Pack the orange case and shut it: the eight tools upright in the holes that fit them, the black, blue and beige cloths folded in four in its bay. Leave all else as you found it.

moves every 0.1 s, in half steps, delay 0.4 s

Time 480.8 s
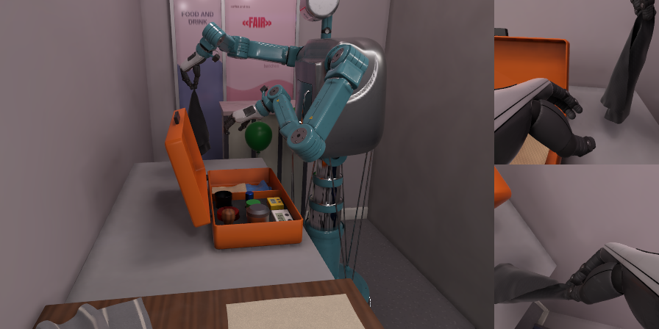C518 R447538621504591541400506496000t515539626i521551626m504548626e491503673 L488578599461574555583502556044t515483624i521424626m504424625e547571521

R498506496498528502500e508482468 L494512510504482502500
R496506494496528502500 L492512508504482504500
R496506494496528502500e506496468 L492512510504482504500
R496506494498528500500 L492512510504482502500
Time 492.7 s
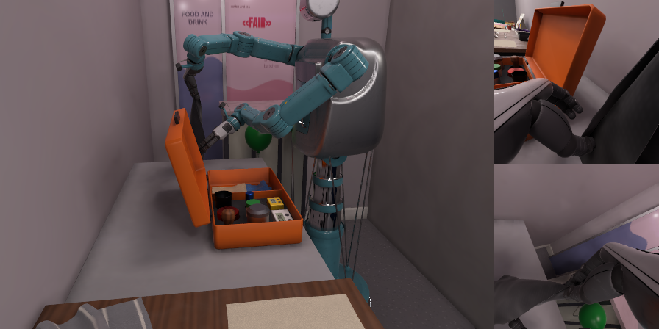C518 R449549622521597512450500586000t516539626i521551626m504548626e495499653 L456596607424564505507500600044t515483624i521424626m504424625e527564567

L500500502t500494500i500506500m500505500
L500500504
L500500506i500506500
L500500506t500496500i500506500m500505500
L500498506t500496500i500506500
L500498506i500506500m500505500
L500500506t500496500i500506500m500505500
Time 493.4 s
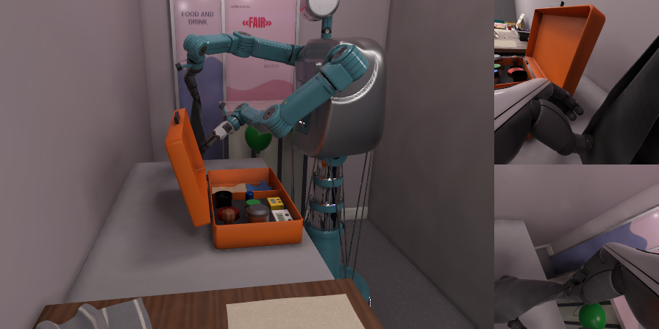C518 R449549622521597512450500586000t516539626i521551626m504548626e495499653 L456596608424564505507500600034t515478624i521429626m504428625e527564568

L500500506t500496500i500506500m500505500
L500500504t500496500i500506500m500505500
L500500504t500496500i500506500m500505500
L500500506t500496500i500506500m500505500
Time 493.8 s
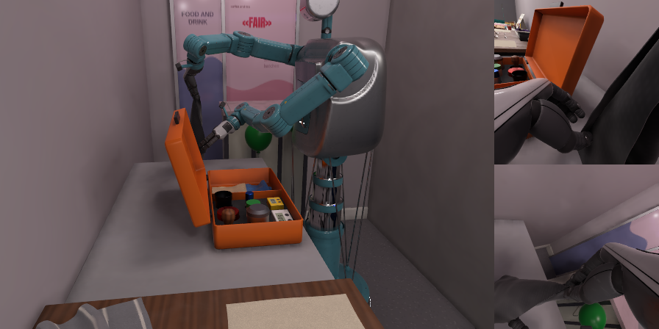C518 R449549622521597512450500586000t516539626i521551626m504548626e495499653 L456596609424564505507500600025t515474624i521436626m504433625e527563569

L500498506t500496500i500507500m500505500
L500498506t500495500i500507499m500505500
L500500506t500495500i500507498m500505500
L500500506t500495500i500505498m500505500
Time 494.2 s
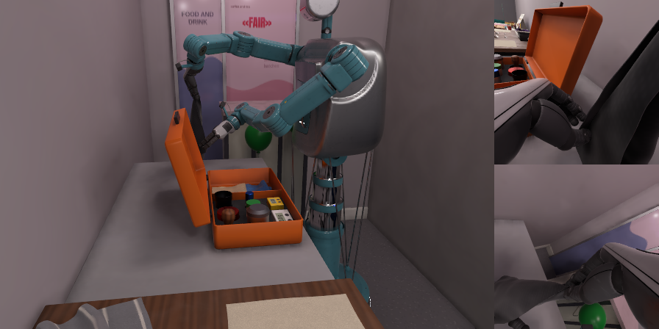C518 R449549622521597512450500586000t516539626i521551626m504548626e495499653 L456596610424564505507500600013t515470624i522443626m504439625e527563570

L500500504t500495500m500505500
L500500502t500494500m500505500
Lt500493500m500505500
Lt500492500m500505500
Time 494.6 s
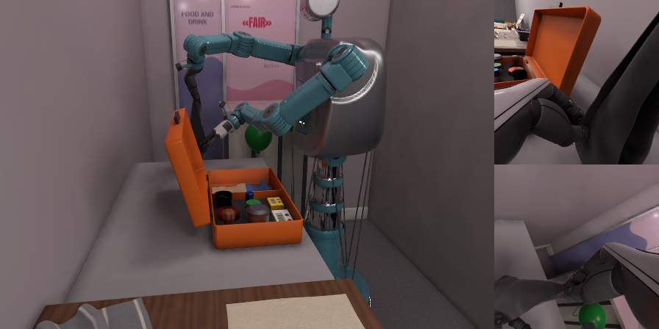C518 R449549622521597512450500586000t516539626i521551626m504548626e495499653 L456596611424564505507500600002t515465625i522451625m504445625e527563572

Lt501493499i499501500m500501499
Lt501491497i499504499m500503498
Lt502486495i498507497m500505497
Lt502485494i498509496m501506497
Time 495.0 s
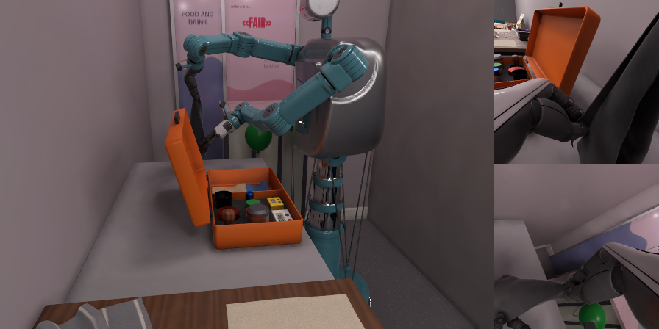C518 R449549622521597512450500586000t516539626i521551626m504548626e495499653 L456596612424564505507500600000t514462626i522450625m504450626e527563572

hold
Li499509497
Lm500505498
hold
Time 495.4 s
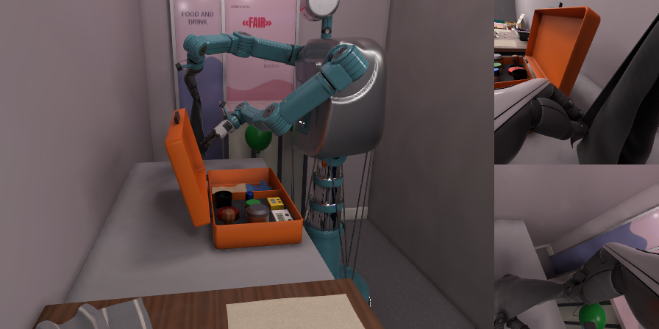C518 R449549622521597512450500586000t516539626i521551626m504548626e495499653 L456596612424564505507500600000t514461626i521450626m504451626e527563572

hold
hold
Lt502484495
hold
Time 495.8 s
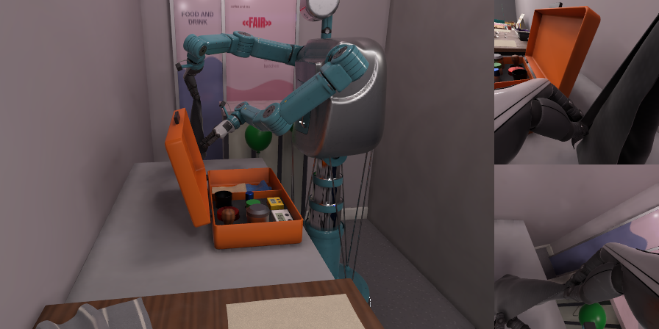C518 R449549622521597512450500586000t516539626i521551626m504548626e495499653 L456596612424564505507500600000t514461625i521451625m504451626e527563572

hold
R500500506498494500500 L500496498498504498500
R498502510496490502500e496484530 L500494496496510496500e498502492
R498502516494486502500e496476538 L500490492494516494500e490496468
R500504518494484502500e496478544 L500488492492520492500
R500504520494482502500 L498488488490522490500
R498502522492480502500 L498486490492522490500
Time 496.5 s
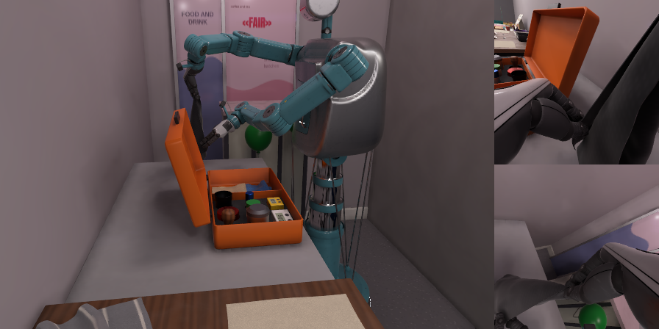C518 R449549623521597512447501585000t516539626i521551626m504548626e495499654 L456595611424565506509501600000t514461625i521451625m504451626e527563572

R498500522492480504500 L498484490492524490500
R500502522492480504500 L498486490492524490500
R500506520492480504500 L498486490492522490500
R498506522492480502500 L498482490492522490500
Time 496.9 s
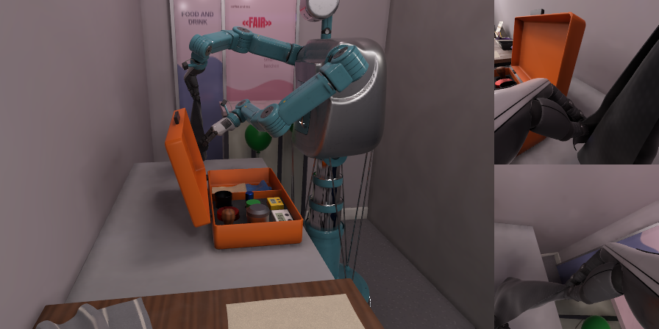C518 R449550627518598510437503578000t516539626i521551626m504548626e494495663 L457593610430570512524506597000t514461625i521451625m504451626e525562564

R498508524494480502500 L498482490490522490500
R498508522494480504500 L498482490490522490500e488478464
R500510522492480504500 L498480490492522490500
R498510522492480502500 L498480490492524490500
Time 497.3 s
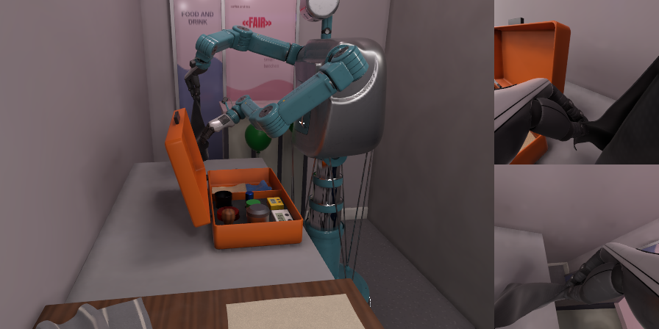C518 R448551631513599507426505567000t516539626i521551626m504548626e493493675 L457590608438576519540509591000t514461625i521451625m504451626e523560556

R498510522492480502500 L496480490492522490500
R498510522494480504500 L496480490492522490500
R500510522494480504500 L498478492492522490500
R500512520492480504500 L496476492490524492500
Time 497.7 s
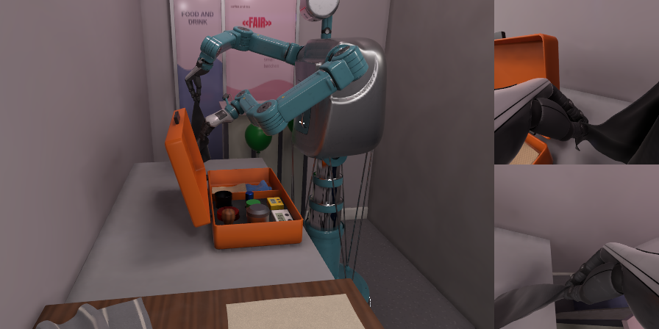C518 R448552636510599503417507555000t515539626i521551626m504548626e494493686 L457586606448582524556512582000t514461625i521451625m504451626e521556549

R500514518492480504500 L496476494490524490500
R500514518492480502500 L496478496492522490500
R500514518492480502500 L496478496492522490500e492470480
R500514518492478504500 L496476496492522490500e490468480
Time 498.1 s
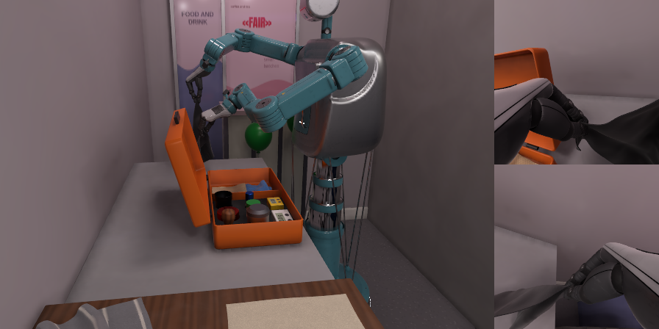C518 R448555640507600500409507541000t515539626i521551626m504548626e496495696 L456582604458587526569512571000t514461625i521451625m504451626e519552542

R500514518494480504500 L496476496492522490500
R500514518494480504500 L496476496492522490500
R500512514492480504500 L496476498492524490500
R500512514492480502500 L496478500492524490500
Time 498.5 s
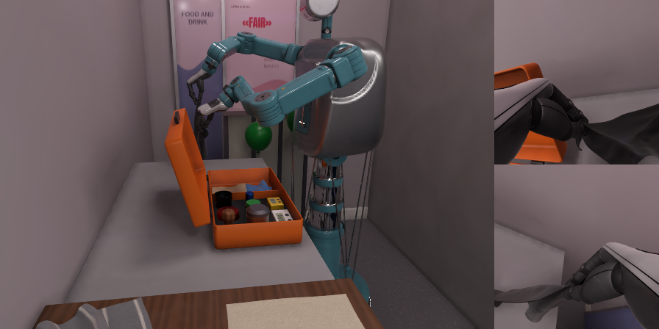C518 R447558644505600495404506526000t515539626i521551626m504548626e499498705 L456577603469591526581511557000t514461625i521451625m504451626e517547538

R500512512492480502500 L496478502492522490500
R500512512492480504500 L496480502490522490500
R500510512494480504500 L494480502490522492500
R500510510494482504500 L496480502492520492500
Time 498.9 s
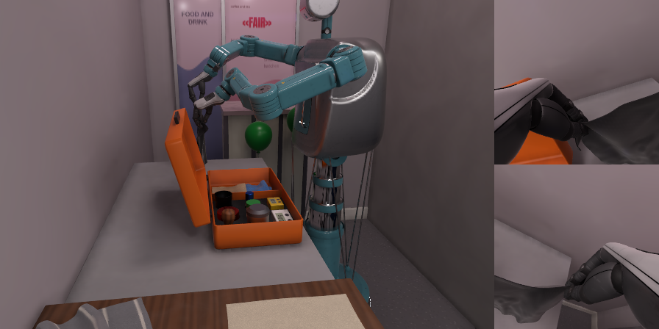C518 R447561647503600491401504511000t515539626i521551626m504548626e503501714 L456572603480595525590508542000t514461625i521451625m504451626e516541534

R500510508494484502500 L496482502494518492500
R500508508494486502500 L498484502496516494500
R500506506496490502500 L498488502496512496500
R502506504496492502500 L498492500496508496500
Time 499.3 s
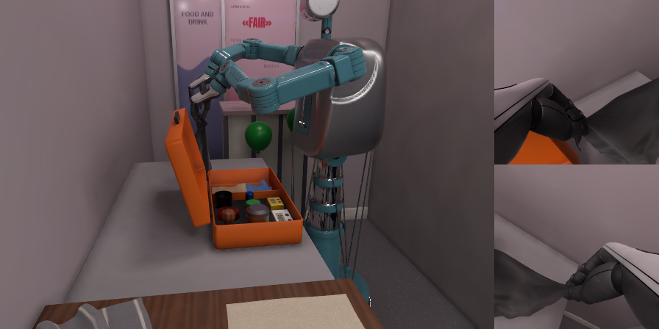C518 R447563650503599486400502496000t515539626i521551626m504548626e506504720 L455568603490597521596504526000t514461625i521451625m504451626e514536534

R500502502498496500500
R500500502
L500500500
R500500500
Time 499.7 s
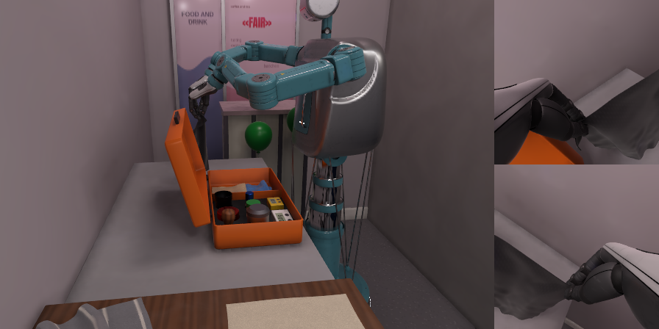C518 R447564651502599483401500487000t515539626i521551626m504548626e509507724 L455565603496598518599501516000t514461625i521451625m504451626e513533534

hold
hold
hold
hold
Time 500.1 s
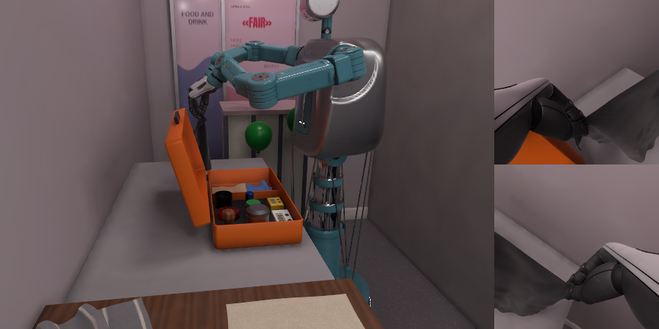C518 R448565651503598483401500486000t515539626i521551626m504548626e510507725 L455565603497598517599500515000t514461625i521451625m504451626e513532534

hold
hold
hold
hold
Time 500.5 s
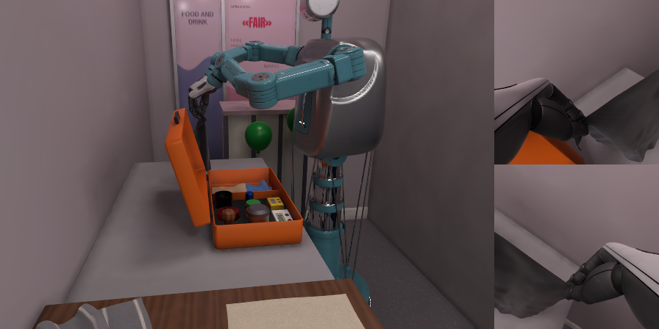C518 R447565651503598483401500486000t515539626i521551626m504548626e510507725 L455565603497598517599500515000t514461625i521451625m504451626e513532534

hold
hold
hold
hold
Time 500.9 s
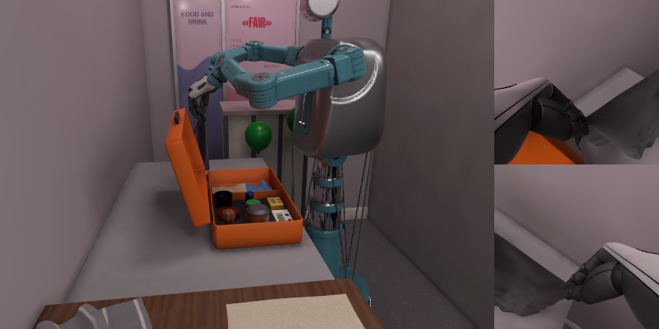C518 R447565651503598483401500486000t515539626i521551626m504548626e510507725 L455565603497598517599500515000t514461625i521451625m504451626e513532534

hold
hold
hold
hold
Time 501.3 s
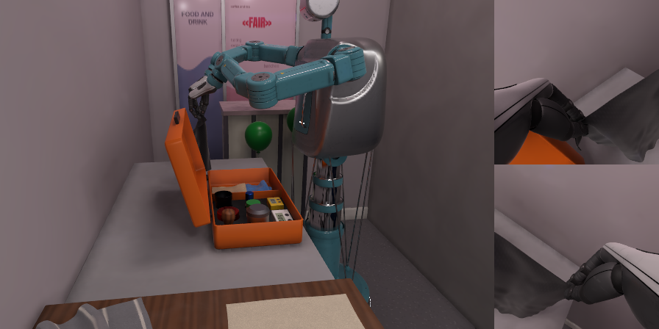C518 R448565651503598483401500486000t515539626i521551626m504548626e510507725 L455565603497598517599500515000t514461625i521451625m504451626e513532534

hold
hold
hold
hold
hold
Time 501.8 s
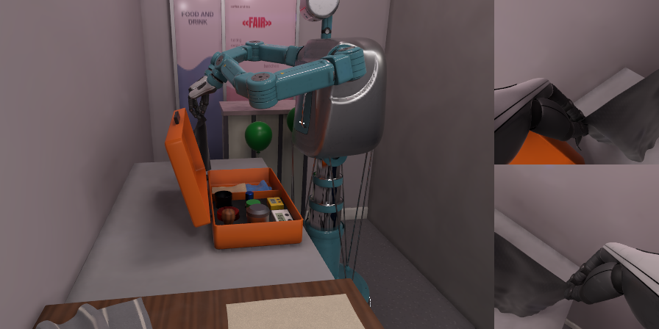C518 R447565651503598483401500486000t515539626i521551626m504548626e510507725 L455565603497598517599500515000t514461625i521451625m504451626e513532534

hold
hold
hold
hold
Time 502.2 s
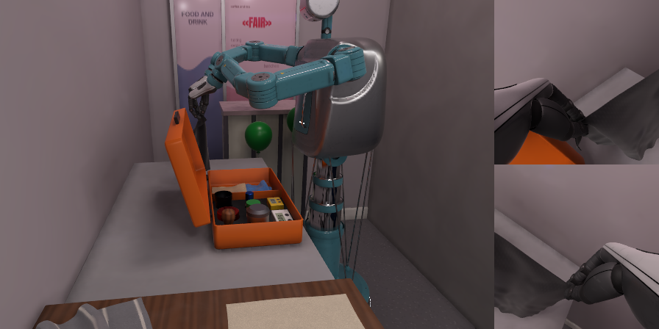C518 R447565651503598483401500486000t515539626i521551626m504548626e510507725 L455565603497598517599500515000t514461625i521451625m504451626e513532534

hold
R490502500502500500500 L490502500498500500500
R478502498504500500500 L478502500494500500500e494486512
R468504496508500502500 L468504500492500498500
R464506496510498502500 L464506502492500498500
R468508498510500502500 L466508502492500498500
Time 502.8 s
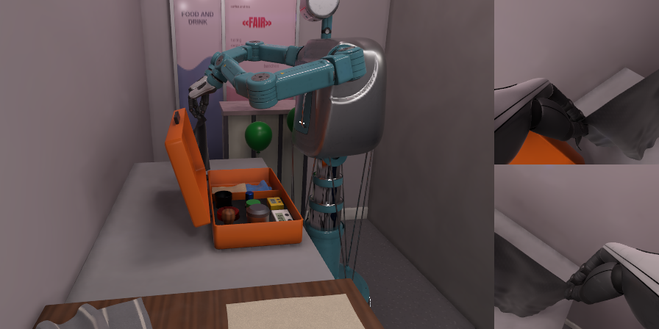C518 R448565651503598483401500486000t515539626i521551626m504548626e510507725 L455565603497598517599500515000t514461625i521451625m504451626e513532534

R476510500508500502500 L474510502492502500500
R494516502 L494514504
R514520502 L512520504498500500500
R528522504 L528524504
